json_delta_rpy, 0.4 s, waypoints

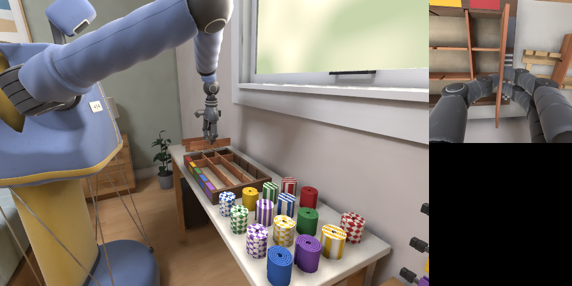R 626 70 121, -4 8 -100, -24 97 9, 0, tips 0 -11 176, 15 10 177, -15 10 178. Base. Camera 530 -929 434, 11 94 -31, 99 -12 -3

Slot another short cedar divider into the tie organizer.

{"arm": {"position": {"x": 24.9, "y": -133.8, "z": -10.2}, "rotation": {"roll": -0.2, "pitch": 0.7, "yaw": 1.6}, "thumb": {"thumb_x": 0.0, "thumb_y": 22.4, "thumb_z": -11.5}, "index": {"index_x": 0.0, "index_y": -16.9, "index_z": -7.5}, "middle": {"middle_x": 0.0, "middle_y": -17.8, "middle_z": -7.9}}}
